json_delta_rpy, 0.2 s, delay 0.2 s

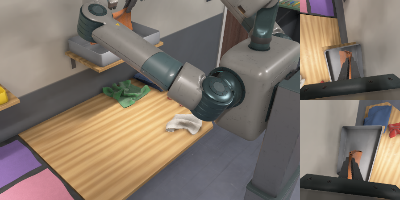R 796 -104 565, 55 0 -84, -84 0 -55, 11. L 796 98 564, 55 0 -84, 84 0 55, 7. Base. Camera -296 901 1015, 57 -61 -56, -73 -68 0

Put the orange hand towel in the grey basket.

{"right": {"position": {"x": 29.1, "y": -0.1, "z": -9.2}, "rotation": {"roll": 0.0, "pitch": -1.6, "yaw": 0.0}, "grip": 0.07}, "left": {"position": {"x": 29.0, "y": 0.4, "z": -9.2}, "rotation": {"roll": 0.3, "pitch": -1.6, "yaw": 0.0}, "grip": 0.05}}
